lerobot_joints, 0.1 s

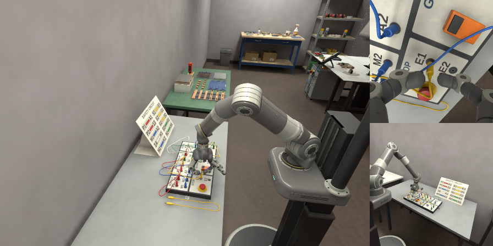R joints -24 49 -46 119 47 55 85, 499 -78 931, -3 14 -99, -96 -28 -1, 17, tips 0 -21 158, 30 125 157, 0 19 160, -30 125 157. Torso joints 875. Base. Camera 492 886 1844, 10 -85 -51, -99 -13 2
{"j1.pos": -24.4, "j2.pos": 48.6, "j3.pos": -46.2, "j4.pos": 118.7, "j5.pos": 46.9, "j6.pos": 55.2, "j7.pos": 85.1, "grip.pos": 11, "thumb_x.pos": 0.0, "thumb_y.pos": -21.4, "thumb_z.pos": 158.3, "index_x.pos": 30.3, "index_y.pos": 125.1, "index_z.pos": 156.5, "middle_x.pos": 0.0, "middle_y.pos": 19.0, "middle_z.pos": 160.1, "ring_x.pos": -30.3, "ring_y.pos": 124.6, "ring_z.pos": 156.6, "t1.pos": 875.0, "forward.pos": 0.0, "left.pos": 0.0, "turn_left.pos": 0.0}

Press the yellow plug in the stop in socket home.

{"j1.pos": -24.4, "j2.pos": 48.7, "j3.pos": -46.1, "j4.pos": 118.6, "j5.pos": 46.8, "j6.pos": 55.3, "j7.pos": 85.1, "grip.pos": 7, "thumb_x.pos": 0.0, "thumb_y.pos": -16.4, "thumb_z.pos": 158.3, "index_x.pos": 30.3, "index_y.pos": 125.9, "index_z.pos": 155.8, "middle_x.pos": 0.0, "middle_y.pos": 14.0, "middle_z.pos": 160.1, "ring_x.pos": -30.3, "ring_y.pos": 125.3, "ring_z.pos": 155.8, "t1.pos": 875.0, "forward.pos": 0.0, "left.pos": 0.0, "turn_left.pos": 0.0}
